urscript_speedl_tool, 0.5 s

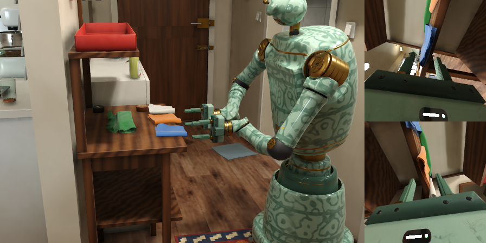R 24 540 1691, -98 0 -19, 0 -100 2, 52. L 55 539 1515, -98 0 -19, 0 100 0, 50. Base. Camera 1324, 0 31 95, 100 0 0

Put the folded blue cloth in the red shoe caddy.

speedl(in_tool([0.001, 0.000, 0.020, 0.00, 0.00, 0.00]), a=5) # right
rq_move(142) # right
speedl(in_tool([0.000, 0.000, 0.021, 0.00, 0.00, 0.00]), a=5) # left
rq_move(144) # left
set_base([0.000, 0.000, 0.000])
